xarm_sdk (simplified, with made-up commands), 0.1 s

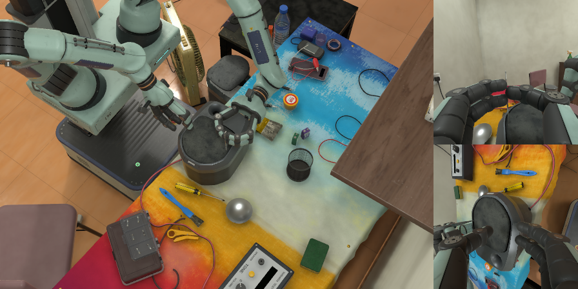R 470 -107 878, 55 2 -84, -84 -3 -55, 45, tips 0 -37 179, 15 31 178, -15 30 178. L 636 -87 916, 3 -100 6, -100 -3 0, 0, tips 0 11 158, 15 -7 160, -15 -7 160. Camera 1104 -688 2341, -30 35 -89, 82 58 -4
right.set_servo_cartesian([469.6, -107.3, 878.1, -146.9, -0.3, -87.9])
right.set_gripper_position(254)
right.move_thumb(0.0, -37.4, 179.1)
right.move_index(15.2, 30.7, 177.9)
right.move_middle(-15.2, 30.4, 178.1)
left.set_servo_cartesian([636.5, -87.4, 915.7, -3.9, -86.5, 95.8])
left.set_gripper_position(0)
left.move_thumb(0.0, 10.9, 158.4)
left.move_index(15.2, -6.8, 159.7)
left.move_middle(-15.2, -6.9, 159.9)

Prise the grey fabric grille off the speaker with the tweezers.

right.set_servo_cartesian([469.7, -107.2, 878.1, -146.9, -0.3, -87.9])
right.set_gripper_position(229)
right.move_thumb(0.0, -32.4, 177.1)
right.move_index(15.2, 30.9, 177.7)
right.move_middle(-15.2, 31.0, 178.8)
left.set_servo_cartesian([636.5, -87.4, 914.6, -3.0, -86.5, 94.9])
left.move_thumb(0.0, -12.2, 141.1)
left.move_index(15.2, 14.1, 143.0)
left.move_middle(-15.2, 12.1, 147.6)
